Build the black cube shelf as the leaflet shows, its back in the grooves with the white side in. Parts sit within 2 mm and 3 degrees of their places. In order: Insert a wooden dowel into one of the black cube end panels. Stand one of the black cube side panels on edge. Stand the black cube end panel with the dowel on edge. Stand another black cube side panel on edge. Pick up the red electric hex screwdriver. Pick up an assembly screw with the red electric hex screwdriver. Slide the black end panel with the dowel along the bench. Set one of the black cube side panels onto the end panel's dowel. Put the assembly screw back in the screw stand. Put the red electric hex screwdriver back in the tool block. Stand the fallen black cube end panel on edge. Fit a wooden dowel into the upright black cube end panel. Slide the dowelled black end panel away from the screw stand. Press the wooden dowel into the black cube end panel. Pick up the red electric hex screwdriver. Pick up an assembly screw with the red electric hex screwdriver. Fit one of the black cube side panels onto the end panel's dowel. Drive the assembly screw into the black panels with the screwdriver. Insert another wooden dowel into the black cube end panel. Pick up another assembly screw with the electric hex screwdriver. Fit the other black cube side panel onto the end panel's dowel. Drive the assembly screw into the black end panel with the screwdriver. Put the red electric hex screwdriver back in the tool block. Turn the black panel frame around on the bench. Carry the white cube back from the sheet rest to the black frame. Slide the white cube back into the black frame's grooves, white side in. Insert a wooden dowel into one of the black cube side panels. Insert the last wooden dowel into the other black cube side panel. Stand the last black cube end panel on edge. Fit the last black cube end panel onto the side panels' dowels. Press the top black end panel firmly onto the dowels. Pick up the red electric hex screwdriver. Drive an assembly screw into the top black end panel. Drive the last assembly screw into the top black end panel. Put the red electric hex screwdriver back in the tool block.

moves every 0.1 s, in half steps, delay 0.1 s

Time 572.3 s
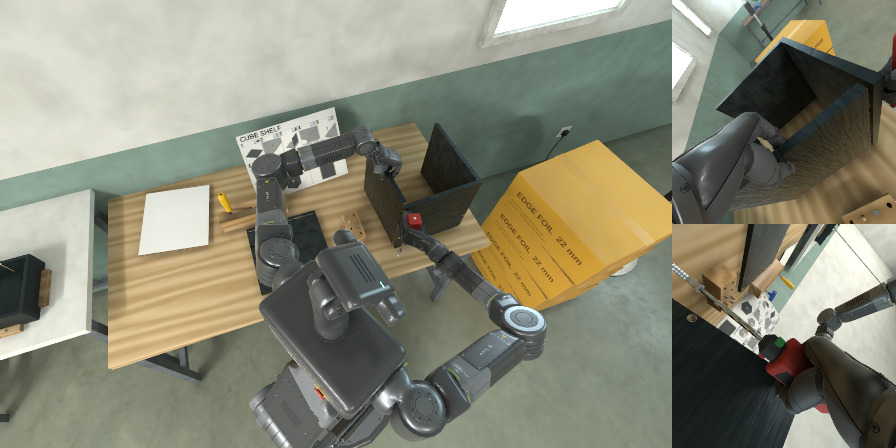C560 R558760408494501600400500494000t517538619i520547619m505543619r489546619l472561609e607716299 L543755447498600500404498473009t513470624i521447625m508447625r487449621l472450609e447714418

R497494495 L507492495
R499494489 L504492501
R497494487t503529485i499483493 L503490505
R500496490 Le504496501
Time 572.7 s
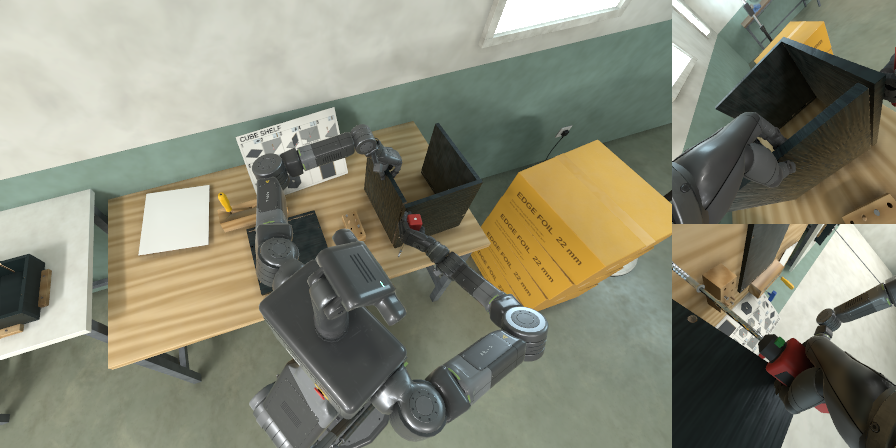C560 R558760407494500600400500494000t518538619i520551622m505543619r489546619l472561609e607716298 L543755448498600499403498474009t514470624i521446625m508447625r487449621l473450609e447714418

Rt502527487i499479490 L502490501
hold
hold
hold
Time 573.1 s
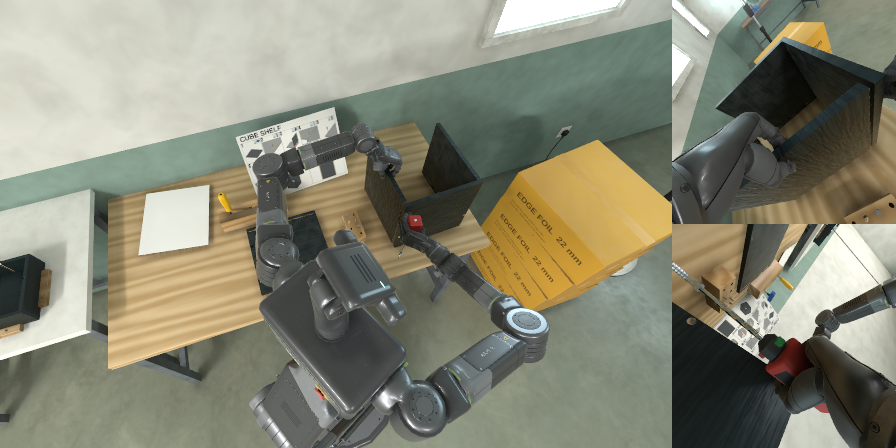C560 R558760406494500600400500494000t518539619i521552622m505543619r489546619l473561609e608716298 L543755449498600499403498475009t515470624i521446625m508447625r487449621l473450609e448714418

Ri499479489
hold
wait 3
Lt506452473m497512493l499500500
L498492496
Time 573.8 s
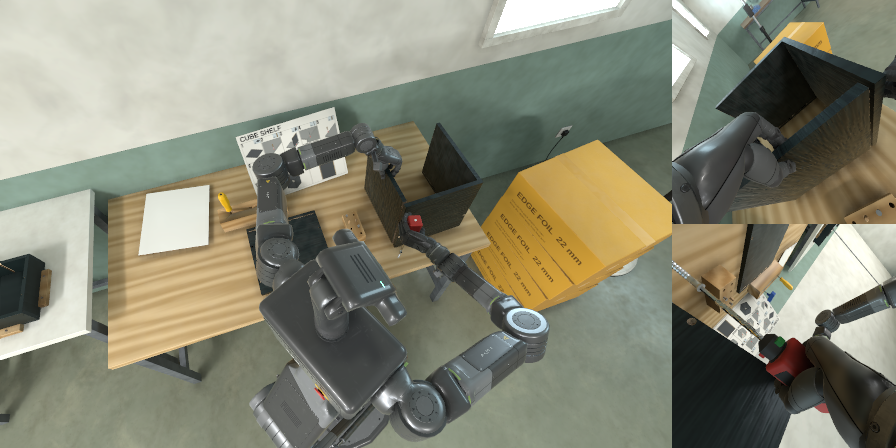C560 R558760406494500600400500494000t518539619i520551621m505543619r489546619l472561609e608716298 L543755449498600499403498475009t515470624i521446625m508447625r487449621l473450609e448714418

Ri499479490 L497494495501500498500
L494496495
L494496495501500498500
Rt501526488i499478489 L497496495
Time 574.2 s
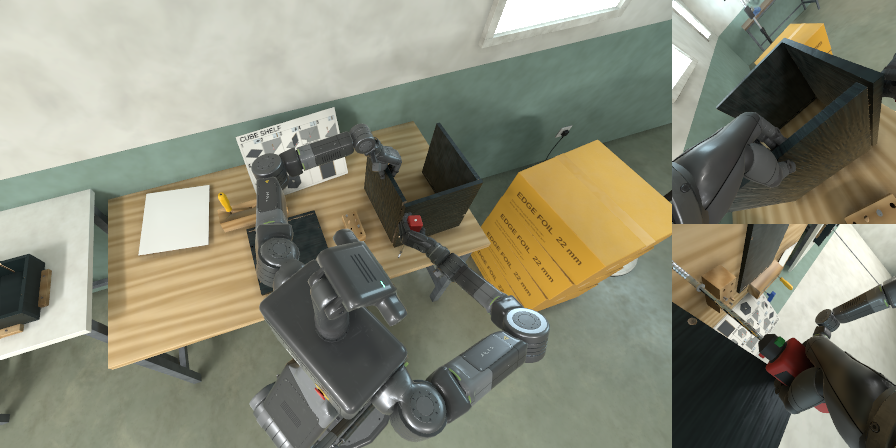C560 R558760406494500600400500494000t518539619i520551622m505543619r489546619l472561609e608716298 L543755449499600499403499475009t514470624i521446625m503447625r487448621l473449609e447714418

hold
hold
Ri499477488
hold
Lt506453473i498525486m501513493l498501500
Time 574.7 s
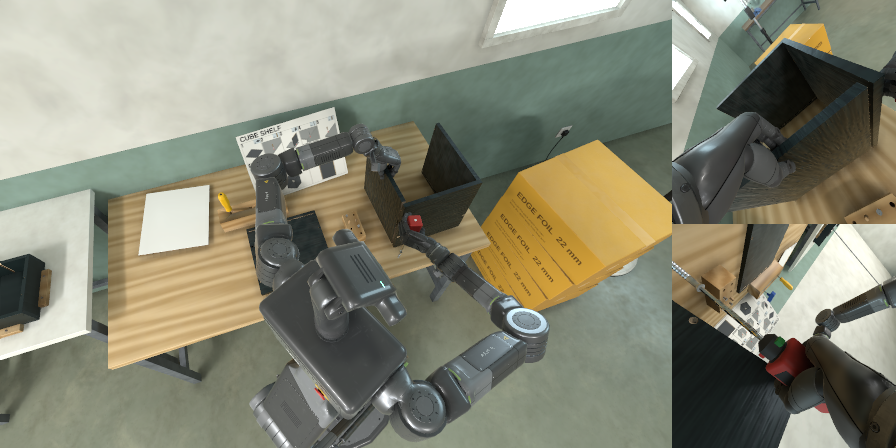C560 R558760406494500600400500494000t518539619i520551622m505543619r489546619l472561609e608716298 L542755449499600500403499475009t514470624i521446625m503447625r487449621l473449609e446714418

hold
Lm503513492l499500500
Lt505452473m504514491l500499500
hold
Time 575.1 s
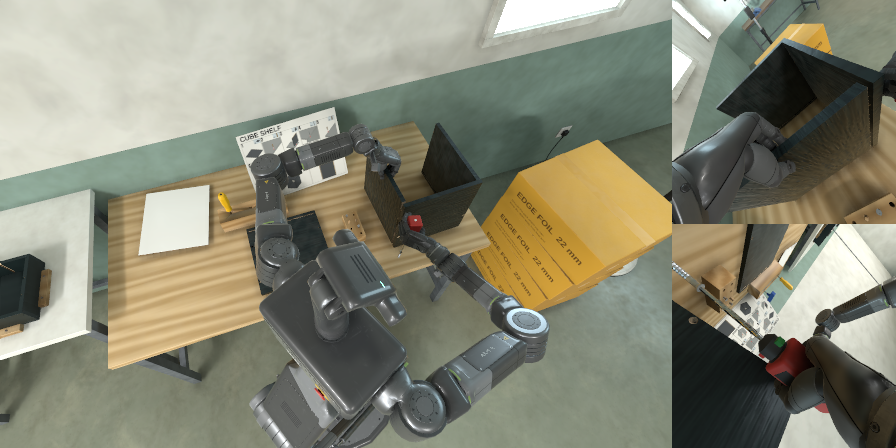C560 R558760406494500600400500494000t518539619i520551622m505543619r489546619l472561609e608716298 L542755449499600499403499475009t514470624i521446625m502447624r487449621l471450609e446714418

Ri499477487 Lm502513493
L498496496m500511494l501501500
Lm498510495
L497496495501500498500
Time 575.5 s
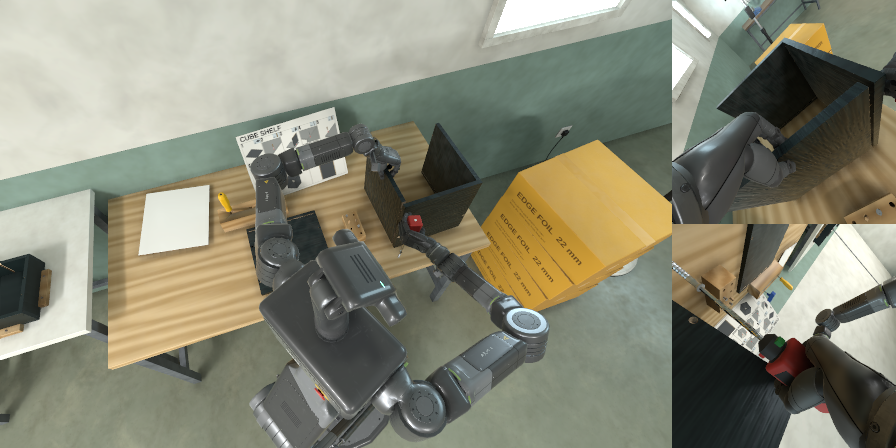C560 R558760406494500600400500494000t518539619i520550621m505543619r489546619l472561609e608716298 L542755449499600499403499475009t514470624i521446625m506447625r487449621l472449609e446714418

L498496496t504453473m500512493
Rt500525489i499477488l501499500
hold
Lm499511494
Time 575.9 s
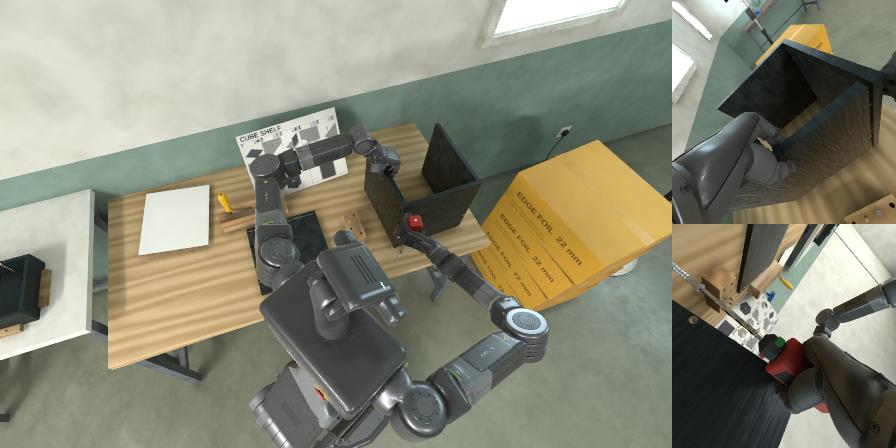C560 R558760406494500600400500494000t518538619i520550621m505543619r489546619l473562609e608716298 L542755449500600500403500475009t514470624i521446625m506447625r487448621l472449609e446714418

Ri499476487r500500501
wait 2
Ri499476486r500497499l500499500
hold
R508498496499504504500r500499499
R521500494497510510500
R536502490495518519500
R547504489494524523500r500498499
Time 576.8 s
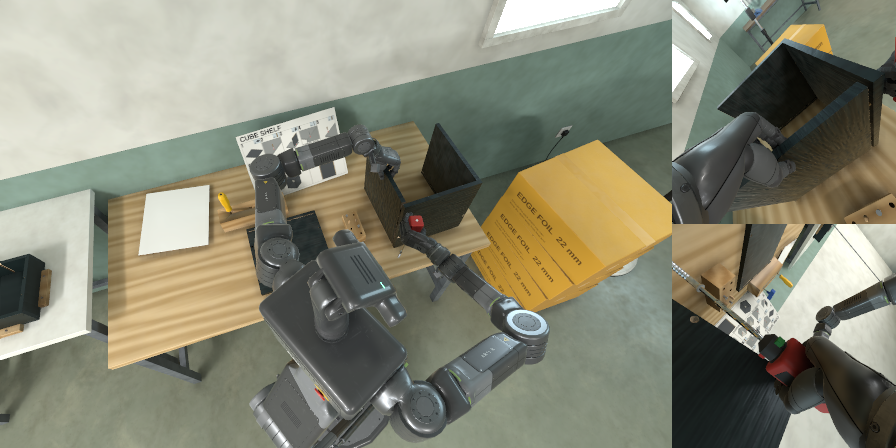C560 R560760406496500600400497496000t518538619i520550620m505543619r488547620l472562609e608717297 L542755449500600500403500475009t514470624i521446625m506447625r487448621l472449609e446714418

R556506488493528528500
R557506490493530528500
R557506490492530529500
R557506490493530528500 Lt503453473i498526485l500501500
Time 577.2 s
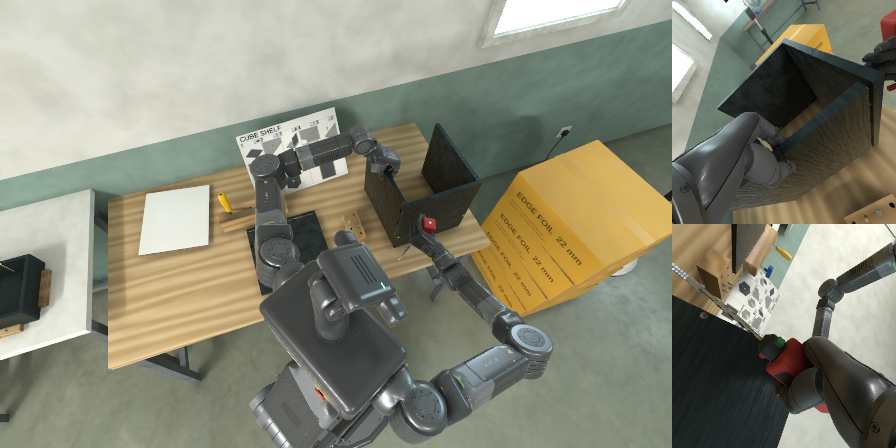C560 R570762405513505599403480514000t518538619i520550620m505543619r488546619l472562609e610724289 L542755449500600500403500475009t514470624i521446625m506447625r487448621l472449609e446714418

R557506487491530527500
R553508486493530528500
R549512483492528529500
R546514481493528528500 Lt503453474l500499500
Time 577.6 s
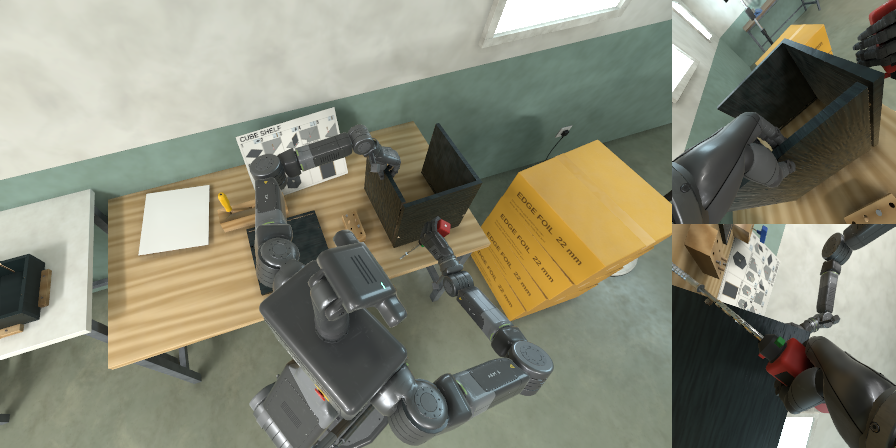C560 R582764403531514594413464534000t517538619i520549620m505543619r488546619l472562609e610731282 L542755449500600500403500475009t514470624i521446625m506447625r487448621l471449610e446714418

R543516478493530528500
R540520476493530528500
R537522473492530529500 Ll501501499
R535524469493530528500
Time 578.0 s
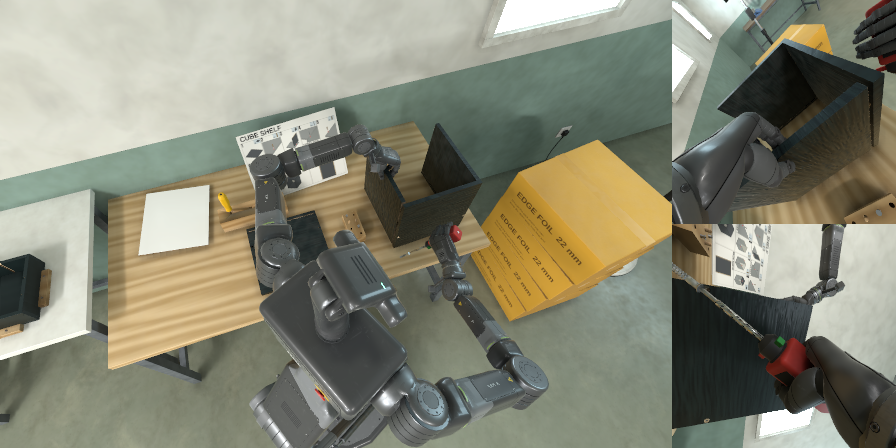C560 R591769399544526586429451551000t517538619i520549620m505543619r488546619l472562609e608739275 L542755449500600500403500475009t514470624i521446625m506446625r487448621l471448610e446714418

R534526468493530528500
R531528468493530528500
R529526467492530529500
R526528467492530529500
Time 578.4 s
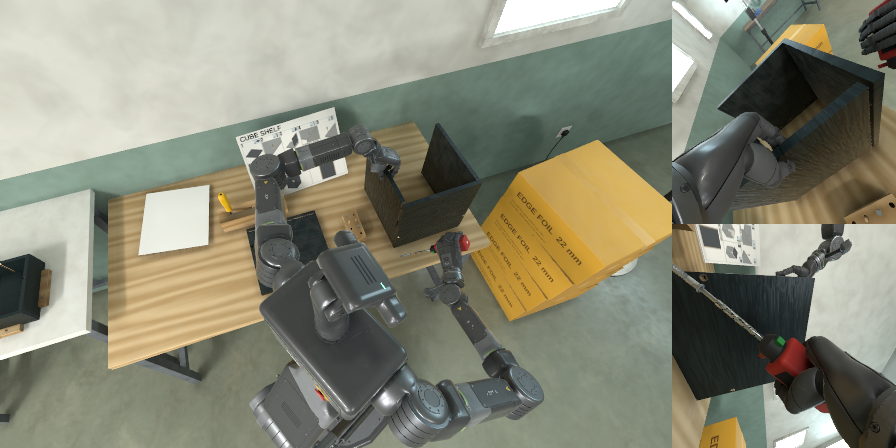C560 R598775393554539575451443566000t517538619i520549620m505543619r488546619l472562609e607744270 L542755449500600500403500475009t514470624i521446625m506446625r487448621l472449609e446714418

R522528466493530528500
R516530467493528528500t500525490i499476486l501499500
R510530465492528529500
R508528465492530529500
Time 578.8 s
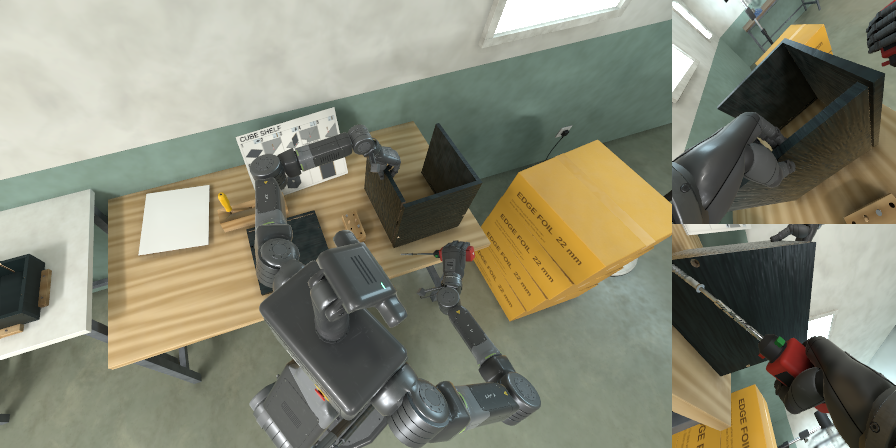C560 R603782387559553561476439576000t517538619i520549620m505543619r488546619l472562609e605747267 L542755449500600500403500475009t514470624i521446625m506447625r487448621l472449609e446714418

R499528466493530528500
R495530465493530528500 Lt502453474l500501500
R490530464493530528500
R492530462492530529500e487516500
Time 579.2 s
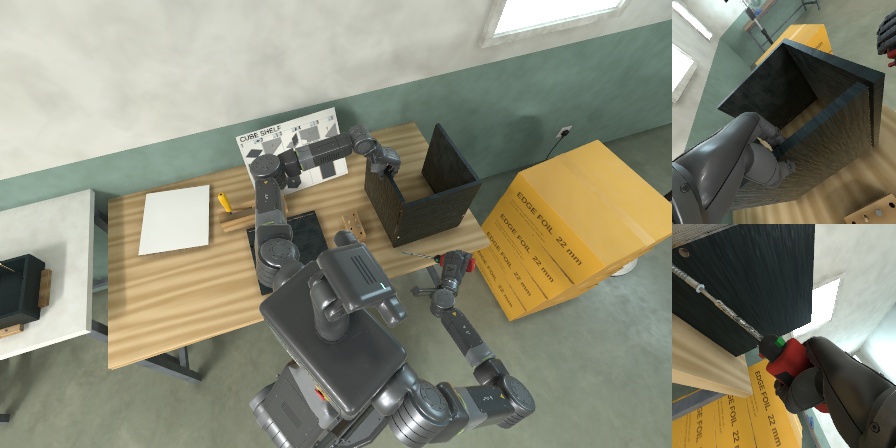C560 R603788380558567547503441581000t517538620i520549620m505543619r488546619l472562609e603750266 L542755449500600500403500475009t514470624i521446625m506446625r487448621l472449609e446714418

R488530464492530529500e486516502
R488530464492530529500e485518503
R481528467493530528500e482522503
R480526468493530528500e482520506
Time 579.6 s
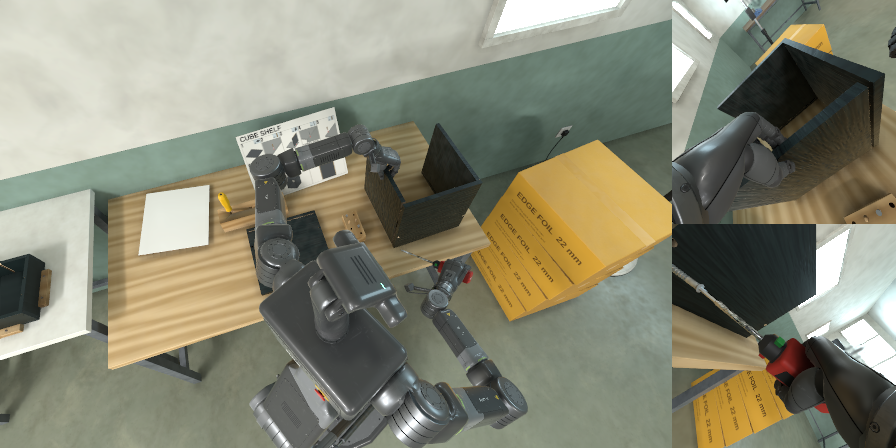C560 R601795373552579532530448580000t517538620i520549620m505543619r488546619l472562609e600754266 L542755449500600500403500475009t514470624i521446625m506447625r487448621l471449609e446714418

R474524471493528528500
R471520472492530529500 Li498527485l499500500
R464520474492530529500
R463516475493530528500
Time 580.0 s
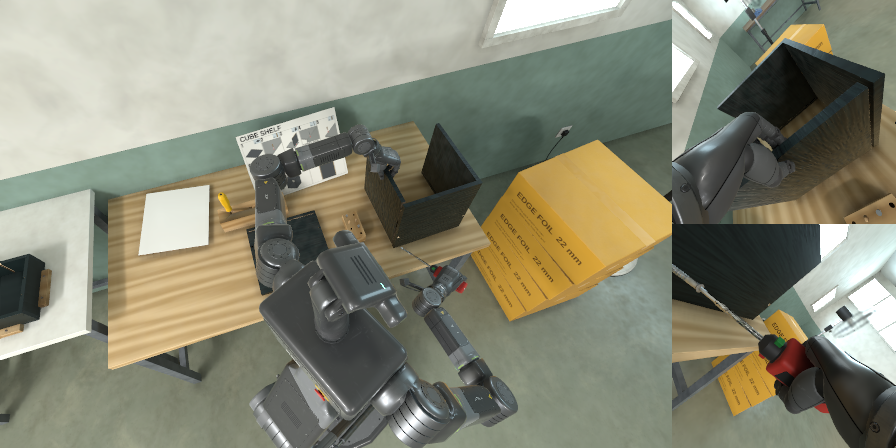C560 R596801367541589519554460574000t517538620i520549620m505543619r488546619l472562609e596758267 L542755449500600500403500475009t514470624i521446625m506447625r487448621l471449609e446714418

R458516476493528528500
R455514476493528528500
R455514479493530528500e469522519
R452514480493530528500e469520519
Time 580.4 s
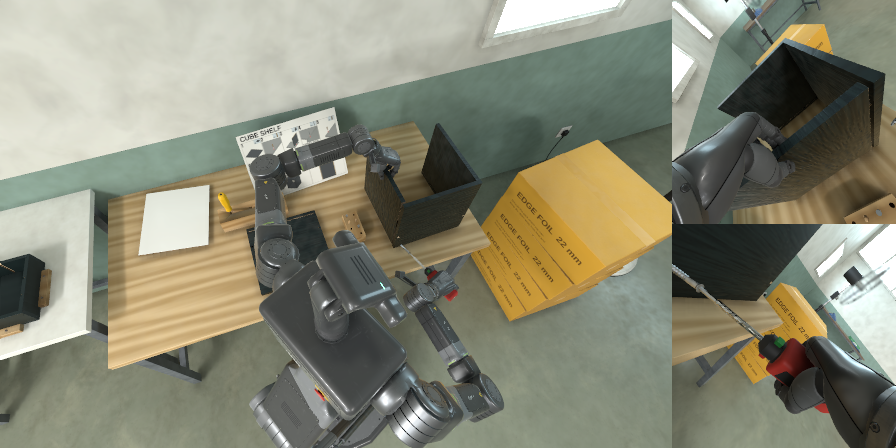C560 R588805362526596508573475563000t517538620i520549620m505543619r488546619l472562609e590763270 L542755449500600500403500475009t514470624i521446625m506446625r487448621l471449609e446714418

R457514480493528528500e469520516
R461512481494526526500e471518510
R467510486495520519500 Lt501454474i498527485l501500500
R472506493496516515500
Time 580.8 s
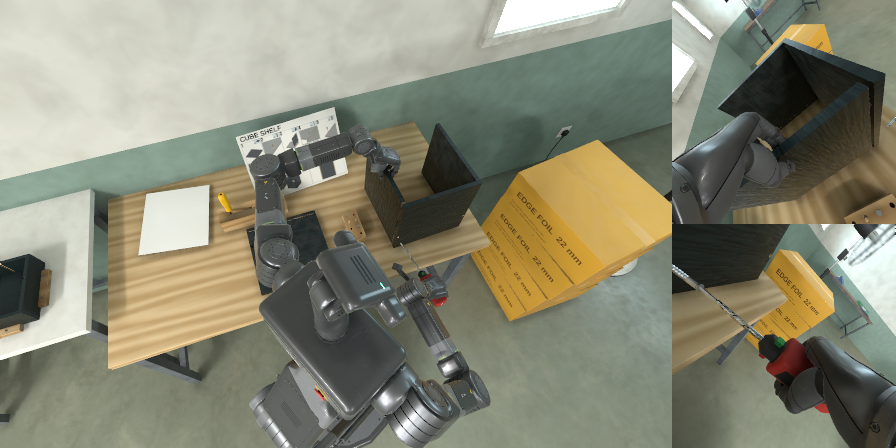C560 R579809358509600500587492549000t517538620i520549620m505543619r488546619l472562609e584767272 L542755449500600500403500475009t514470624i521446625m506446625r487448621l471449609e446714418

R479504504497510510500
R483500515499506507500
R490498515
R495494509
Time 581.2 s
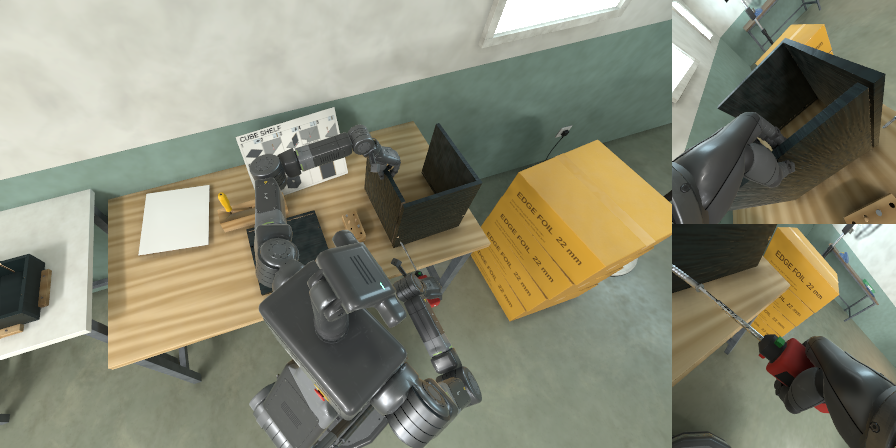C560 R574811359501600497591500542000t517538620i520549620m505543619r488546619l472562609e580769276 L542755449500600500403500475009t513470624i521446625m506446625r487448621l471448609e446714418

R500494500
hold
hold
hold
hold
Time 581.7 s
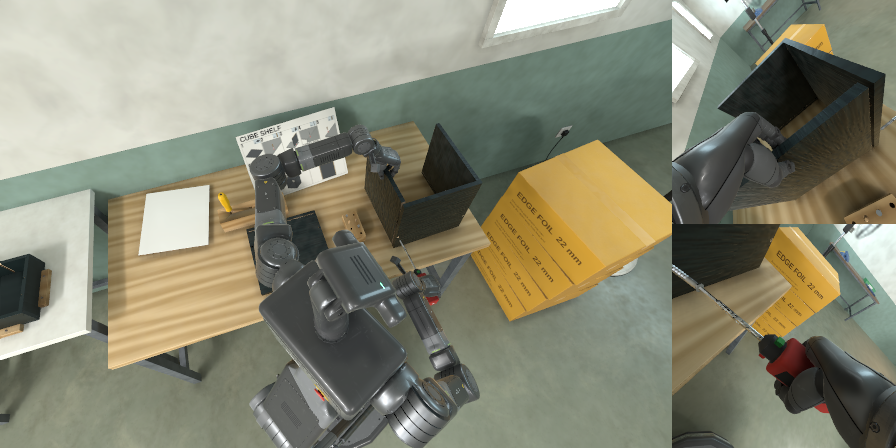C560 R574811360501600497591501542000t517538620i520549620m505543619r488546619l472562609e579769277 L542755449500600500403500475009t513470624i521446625m506446625r487448621l471448609e446714418

R501498498
hold
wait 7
R495494503
R492492507503502500500
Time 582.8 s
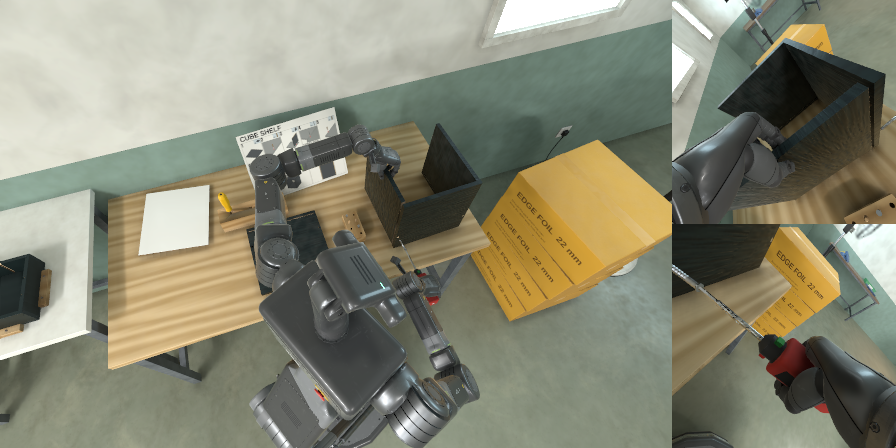C560 R574811360501600497591501542000t517538620i520549620m505543619r488546619l472562609e579769277 L542755449500600500403500475009t513470624i521446625m506446625r487448621l471448609e446714418

R492490509t501524490l500499500
R495492506
R495494506
R495496506
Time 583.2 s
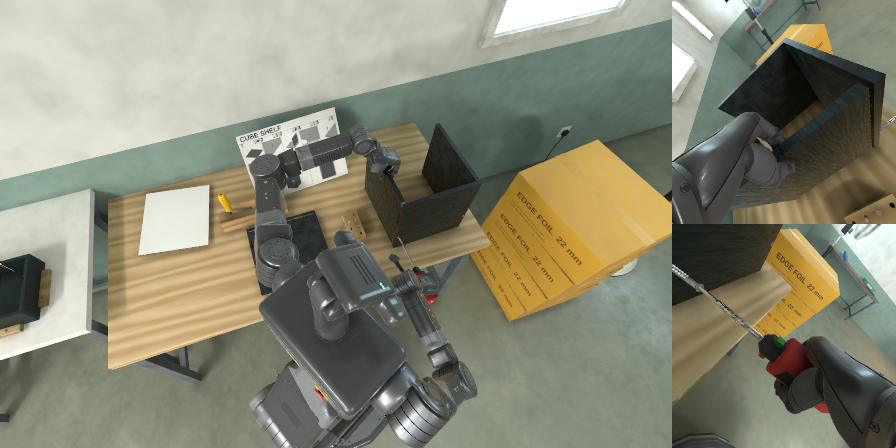C560 R573810362501600498591500541000t517538620i520549620m505543619r488546619l472562609e578769278 L542755449500600500403500475009t513470624i521446625m506446625r487448621l471448609e446714418

R495496509
R495498509
R495498509
R494500511
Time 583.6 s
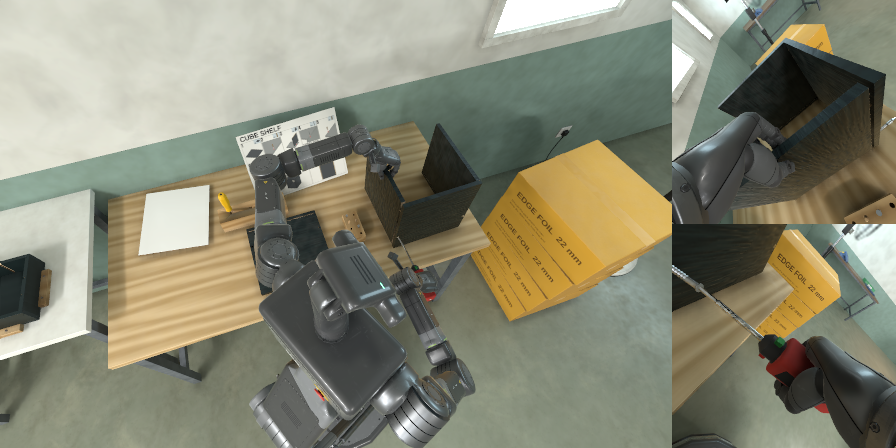C560 R572810364501600498591500541000t517538620i520549620m505543619r488546619l472562609e577769280 L542755449500600500403500475009t513470624i521446625m506446625r487448621l471448609e446714418

R495498509
R495500509
R497498507
R497498507
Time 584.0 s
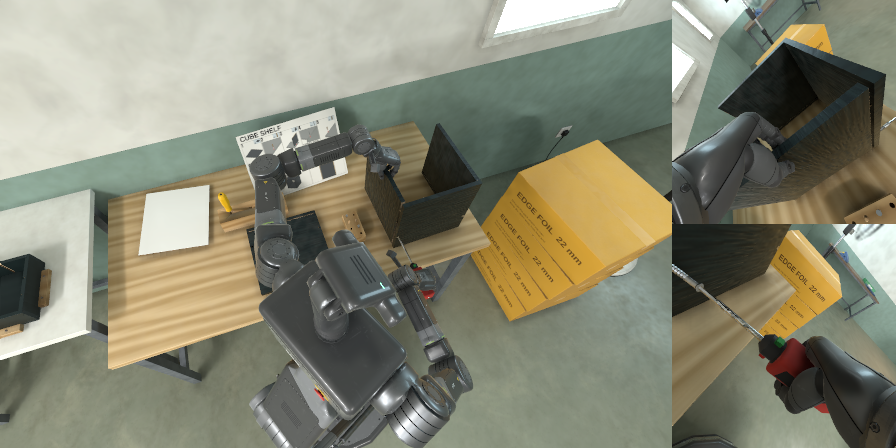C560 R571811366501600498591500541000t517538620i520549620m505543619r488546619l472562609e576769282 L542755449500600500403500475009t513470624i521446625m506446625r487448621l471448609e446714418

R497496503
hold
hold
Rr501498499l502498500
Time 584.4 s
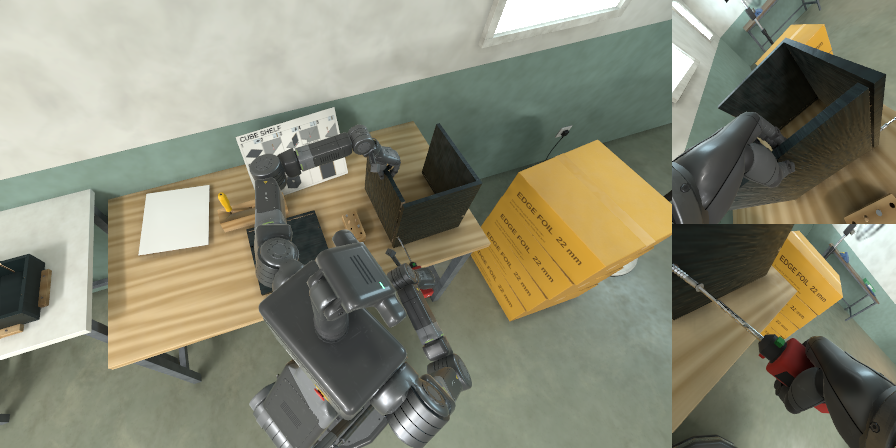C560 R570811367501600498591500541000t517538620i520549620m505543619r488546619l472562609e575769283 L542755449500600500403500475009t513470624i521446625m506446625r487448621l471448609e446714418

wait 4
R498498499
R497498500498500499500r500499500l500498500
R496498502
R496496502 L500498497
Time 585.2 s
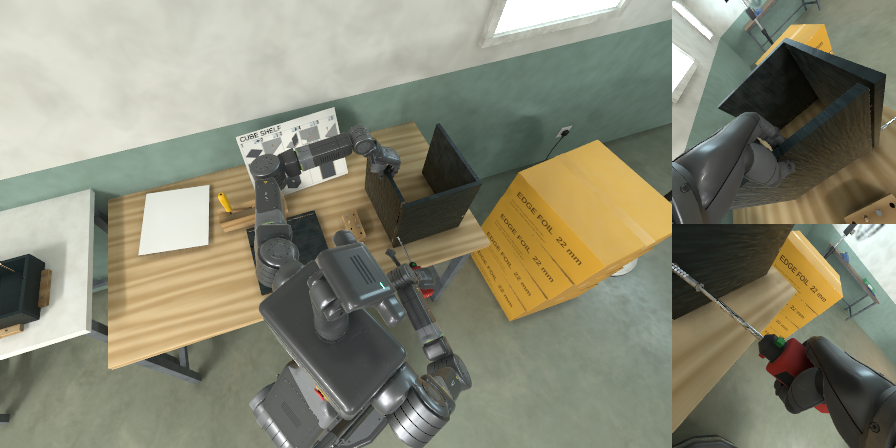C560 R570811367501600498591500541000t517538620i520549620m505543619r489546619l472562609e575769284 L542755449500600500403500475009t513470624i521446625m506446625r487448621l471448609e446714418

R497496503r500498499l502497499
R497496503
R497496503
R497496503l501499500
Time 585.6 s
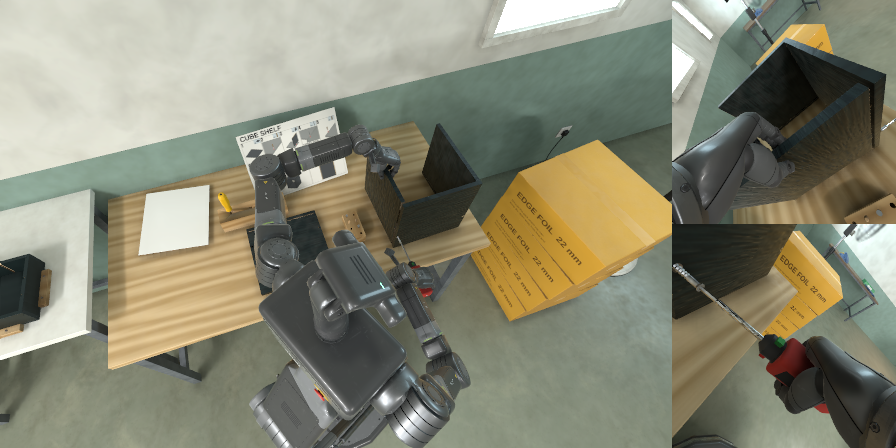C560 R570811368501600498591500541000t517538620i520549620m505543619r488546619l472561609e575769284 L542755449500600500403500475009t513470624i521446625m506446625r487448621l471448609e446714418

R497496503
R499496504 L499500494
R499496504 L501500493
R499496504 L501500493500500497500
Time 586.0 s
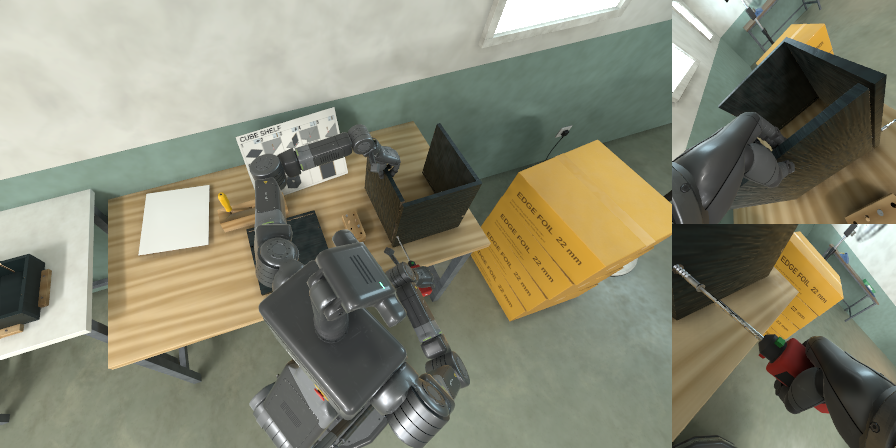C560 R569812369501600498591500541000t517538620i520549620m505543619r488546619l472561609e574769285 L542755449500600500403500475009t513470624i521446625m506446625r487448621l471448609e446714418

R497494503 L500500490
R496494505 L500500490500500497500
R498494506 L500500490500500497500
R498496506 L502502488501502496500
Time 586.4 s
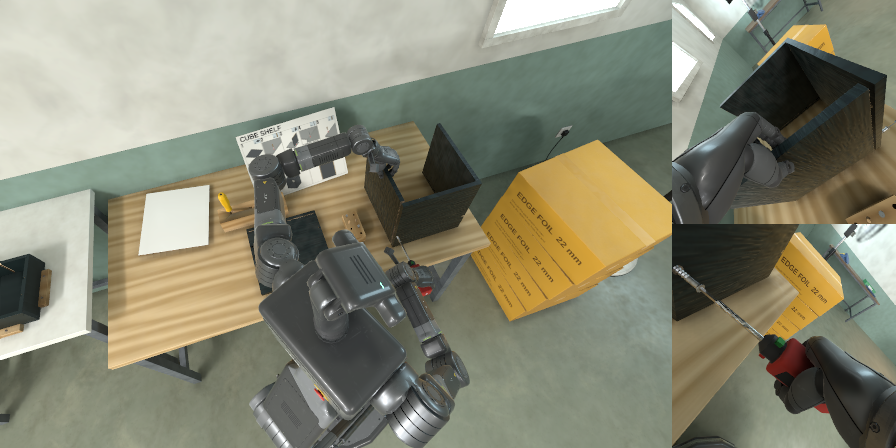C560 R569812369501600498591500541000t517538620i520549620m505543619r488546619l472562609e574769285 L542755449501600501403501474009t512469624i521446625m506446625r487447621l471448610e445714418

R497494507 L502502488501502496500
R497494507
R495494509 L503502490500500497500
Re501494518 L503504490500500497500
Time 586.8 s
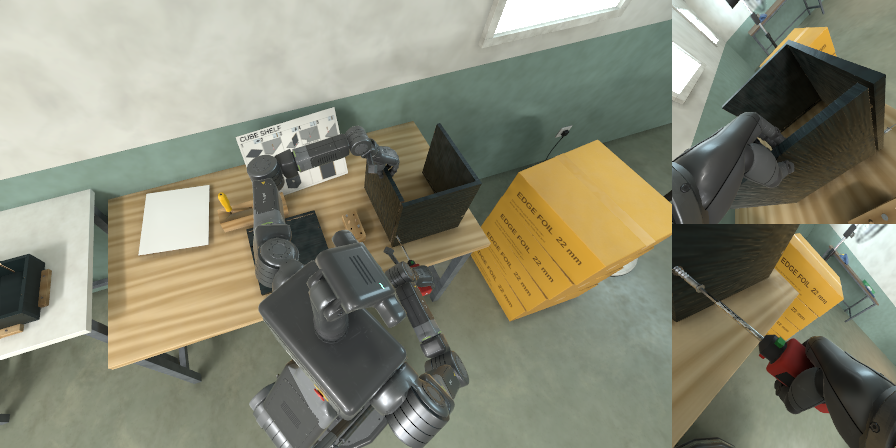C560 R569812370502600499591499541000t517538620i520549620m505543619r488546619l472562609e574769285 L542755449503600502403504474009t512469624i520446625m506446625r486447622l471448610e444714418

R494494511 L503504490499502494500
R496494512
L503504490499502494500
R497494513
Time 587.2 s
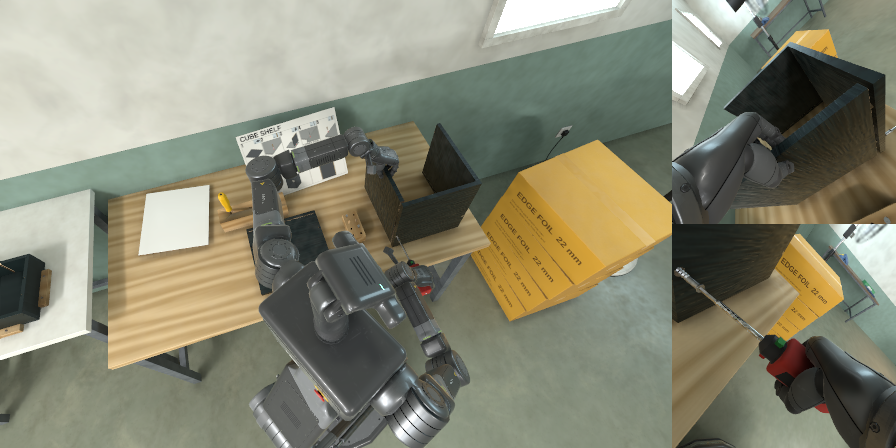C560 R569812370502600499591499541000t517538620i520549620m505543619r488546619l472562609e574769286 L542755449506600502404506475009t512469624i520446625m506446625r486447622l471447610e443715417

L502506488501500496500
R496492512
R497492510 L504506485499502494500t504454475m499511494r502508496l502503499
R497494510 L505506484499502494500
